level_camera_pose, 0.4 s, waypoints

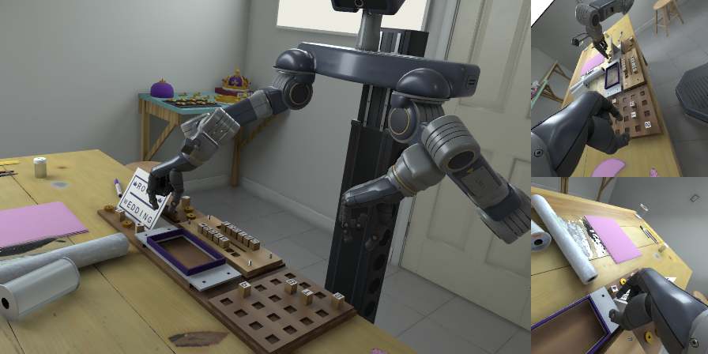R -199 425 985, -4 99 -11, -96 0 29, 13, tips 15 27 125, 15 66 125, 6 44 74, -10 40 66, -22 39 60. L 208 346 736, 0 100 0, 87 0 -50, 13, tips 15 -27 124, 15 -67 126, 7 -44 74, -10 -40 66, -21 -39 59. Base. Camera 530, 3 32 95, 99 -10 0
R450606496496599489404500529013t500500500i500500500m500500500r500500500l500500500 L552586434500600500587500450013t500500500i500500500m500500500r500500500l500500500 B500500500

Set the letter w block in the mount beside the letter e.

R429608508493599488413500550013
